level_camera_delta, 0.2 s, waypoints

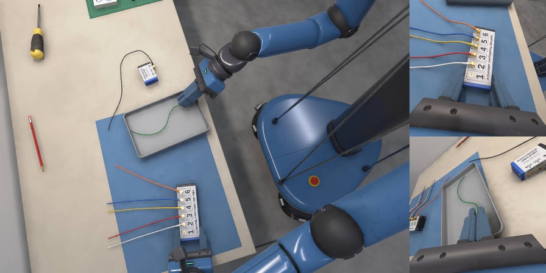R -67 811 357, -72 55 -42, -23 37 90, 5. L -45 820 -2, -8 71 71, 99 0 11, 50. Camera 840, -1 96 30, 100 1 0

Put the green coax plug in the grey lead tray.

R500500500500500500510 L500500501500500500460
